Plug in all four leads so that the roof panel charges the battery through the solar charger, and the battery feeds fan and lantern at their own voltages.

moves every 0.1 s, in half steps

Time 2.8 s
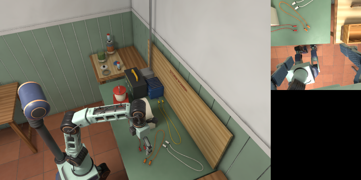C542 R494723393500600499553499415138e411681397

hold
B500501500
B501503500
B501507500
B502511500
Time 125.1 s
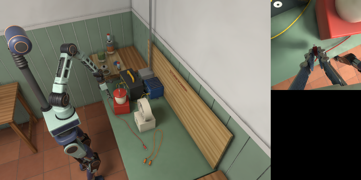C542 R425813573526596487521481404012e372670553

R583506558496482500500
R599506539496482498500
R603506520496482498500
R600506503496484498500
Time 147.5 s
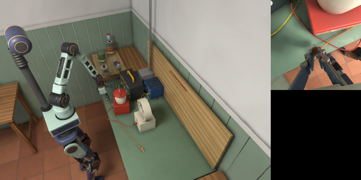C542 R420812566517599502517499401012e378663544

R553506597502480500500
R572508587502480500500e551538515
R585510576502480500500e563540510
R592508565502482500500
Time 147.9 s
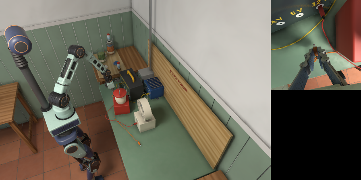C542 R436814585516599504532499405012e387672549

R589508556502484500500
R574506545502488500500
R555504531502492498500
R529500517502494498500
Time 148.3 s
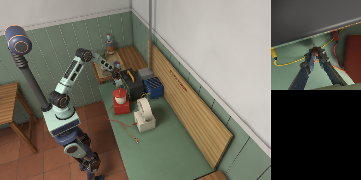C542 R451815593515599506539499408012e397681550

hold
hold
hold
R508498497
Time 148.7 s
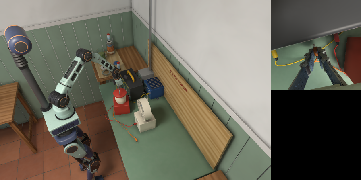C542 R451815594515599506540500408012e398681550

R516496495
R518496498
R514500503
R510506505
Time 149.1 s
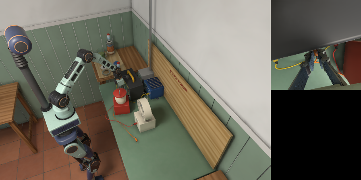C542 R455815594515599506540500408012e399682549

R512508505
R516504505502502500500
R519500508
R527498513
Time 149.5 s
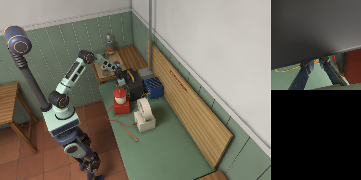C542 R456816594514599506539500408012e401684550

R533496515
R533498515
R527498513
R513498507
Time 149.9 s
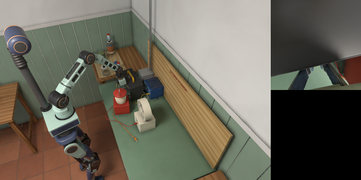C542 R458816595513599505539500408012e403686550

R502498502
R498498500
R496498500
hold
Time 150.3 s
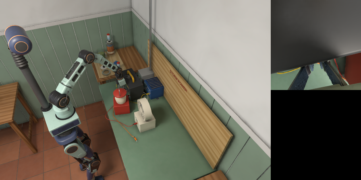C542 R457816595515599507539500408012e402684550

hold
R506498503
R514498505
R515498507
R513500507500500498517
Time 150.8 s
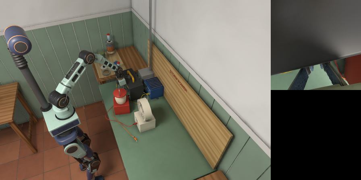C542 R458816595514599506539500408012e402685550

R508500505
R504500502
R502500502
R500494500
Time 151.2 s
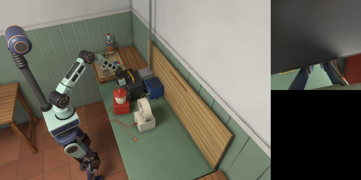C542 R458816595515599506539500408014e402685550

R494472497
R485448491
R483422486502500500500
R486406483502500500500
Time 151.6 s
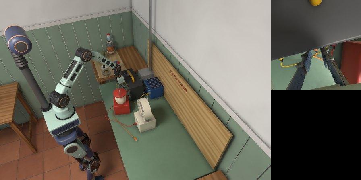C542 R455805593515599507539501408030e398676546

R490400475502500500500
R497398468502502500500
R516406457502504500500
R533416451502506500500
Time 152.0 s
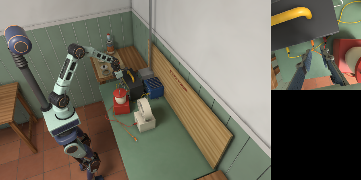C542 R455783586516598509538502408030e391662535

R549432444502508502500
R558446435502512502500
R561462425502518500500
R558474417502522498500
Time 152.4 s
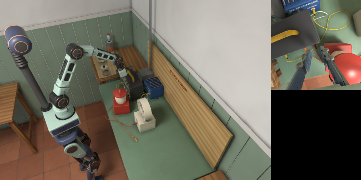C542 R467771572516598510529504404030e393657525

R547486406502526500500
R535496401502530500500
R522504398502532498500
R512510395502534498500
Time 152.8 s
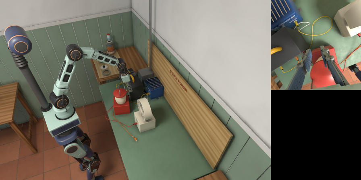C542 R475770551519598508508507401030e394654518

R506512394500536500500
R504516396500536500500
R501518398500536498500
R502522396500536498500
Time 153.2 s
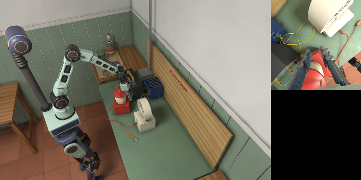C542 R476773528521598504481508402030e393652512

R503524398500536500500
R505524402500536500500
R507524404500536500500
R511526405500536500500
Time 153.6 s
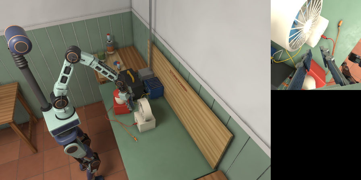C542 R477778506521598499455509411030e396653508

R519528407500536498500
R523530408500536498500
R526534414500536498500
R532540419498536496500
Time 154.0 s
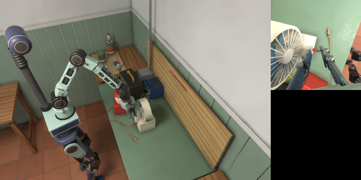C542 R481784489521598495435510424030e405657505

R537546425498536496500
R538554431500536496500
R542564440500536496500
R540570454500532496500
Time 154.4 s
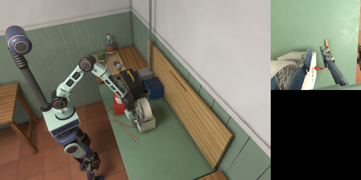C542 R490797471521597488415512448030e418668503

R533564471500526496500
R524550482498518496500
R513528493498510496500
hold
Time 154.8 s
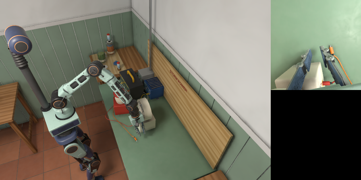C542 R496807467521597485409513460030e426678503

hold
hold
R484512503498498504500
R464526503495496510500
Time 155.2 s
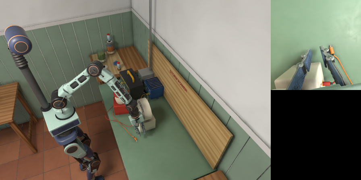C542 R495809467520597484409513461030e426678504

R451538504495494514500
R447546503495494514500
R456556502495496512500
R468558503495496510500
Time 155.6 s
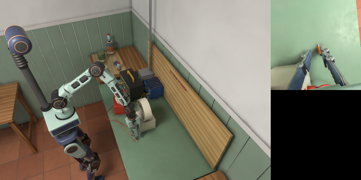C542 R484818467512597481410503457030e428683507

R482550500
R494534499
R500518500
hold
